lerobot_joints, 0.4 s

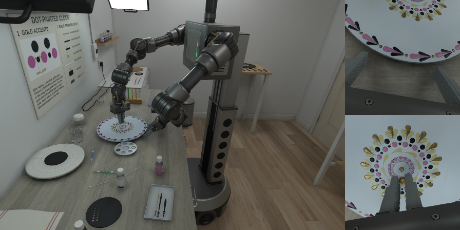R joints 80 -12 -127 52 -55 12 -140, 556 4 810, 0 0 -100, 85 53 0, 10. L joints 55 17 -142 109 56 -69 -114, 398 74 772, 65 -27 -71, -38 -92 0, 110. Torso joints 814. Base. Camera 534 1137 1436, -23 -86 -46, -97 23 5
{"right_j1.pos": 79.9, "right_j2.pos": -12.3, "right_j3.pos": -127.4, "right_j4.pos": 52.4, "right_j5.pos": -55.3, "right_j6.pos": 12.3, "right_j7.pos": -140.4, "right_grip.pos": 9, "left_j1.pos": 54.6, "left_j2.pos": 17.4, "left_j3.pos": -141.8, "left_j4.pos": 108.5, "left_j5.pos": 55.9, "left_j6.pos": -68.6, "left_j7.pos": -113.7, "left_grip.pos": 100, "t1.pos": 813.6, "forward.pos": 0.0, "left.pos": 0.0, "turn_left.pos": 0.0}

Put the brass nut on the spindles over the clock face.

{"right_j1.pos": 80.4, "right_j2.pos": -13.8, "right_j3.pos": -131.4, "right_j4.pos": 52.5, "right_j5.pos": -52.2, "right_j6.pos": 14.7, "right_j7.pos": -150.3, "right_grip.pos": 0, "left_j1.pos": 54.6, "left_j2.pos": 17.4, "left_j3.pos": -141.8, "left_j4.pos": 108.5, "left_j5.pos": 55.9, "left_j6.pos": -68.6, "left_j7.pos": -113.7, "left_grip.pos": 100, "t1.pos": 813.6, "forward.pos": 0.0, "left.pos": 0.0, "turn_left.pos": 0.0}
